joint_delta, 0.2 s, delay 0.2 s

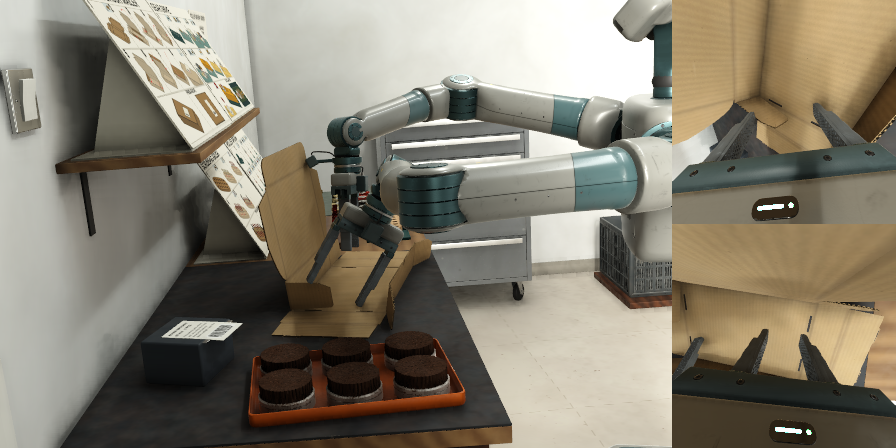R joints 105 21 -110 73 113 -74 49, 719 -103 73, 1 14 -99, -4 -99 -14, 56. L joints 91 28 -94 106 57 -92 10, 698 140 46, 51 19 -84, -78 -31 -54, 103. Torso joints 527. Base. Camera 332 1547 519, 24 -94 -23, -97 -23 -8

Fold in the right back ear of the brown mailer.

R469642565491551497356444 L489499498480514515480501 T499 B500500500
